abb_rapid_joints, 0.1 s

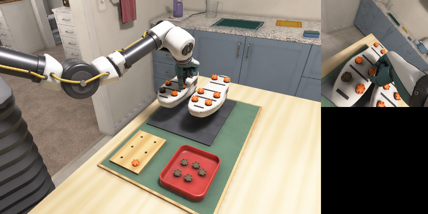R joints 51 13 56 29 -77 -34, 660 -295 1016, -1 0 -100, 89 46 -1, 9, tips 14 29 124, 15 63 125, 7 44 71, -10 40 62, -21 39 56. Torso joints 453. Base. Camera 66 -824 1445, 55 62 -56, 73 -69 -4
MoveAbsJ [51.4,12.7,55.7,28.9,-77.1,-34.0], vmax, fine, tool0;
g_MoveTo 9.5;
Set_thumb [14.1,29.1,124.0];
Set_index [15.4,63.1,124.8];
Set_middle [6.7,44.0,70.5];
Set_ring [-9.9,39.9,62.0];
Set_little [-20.9,39.4,55.8];
Set_torso [452.9];
Set_base [0.0,0.0,0.0];

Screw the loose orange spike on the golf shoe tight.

MoveAbsJ [45.4,7.9,64.5,8.7,-73.3,-5.0], vmax, fine, tool0;
g_MoveTo 0.0;
Set_thumb [16.6,41.0,121.0];
Set_index [17.5,53.2,121.8];
Set_middle [6.7,43.9,68.3];
Set_ring [-9.9,39.9,59.3];
Set_little [-20.5,39.7,53.6];
Set_base [-0.1,-0.1,0.0];
